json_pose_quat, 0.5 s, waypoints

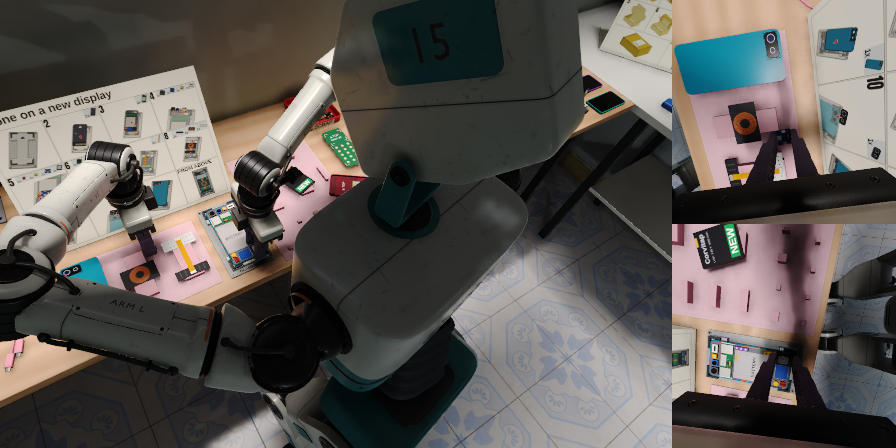R 328 67 852, 8 -2 -100, -98 20 -9, 30. L 488 234 835, 0 0 -100, 98 -21 0, 24. Base. Camera -91 364 1665, 35 -47 -81, -69 -71 12
{"right": {"position": [0.328, 0.067, 0.852], "rotation": [0.028, -0.631, 0.775, -0.032], "gripper": 0.030}, "left": {"position": [0.488, 0.234, 0.835], "rotation": [0.000, 0.779, 0.628, 0.001], "gripper": 0.024}, "base": [0.000, 0.000, 0.000]}

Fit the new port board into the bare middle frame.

{"right": {"position": [0.328, 0.067, 0.857], "rotation": [0.027, -0.631, 0.775, -0.032]}, "left": {"gripper": 0.019}}
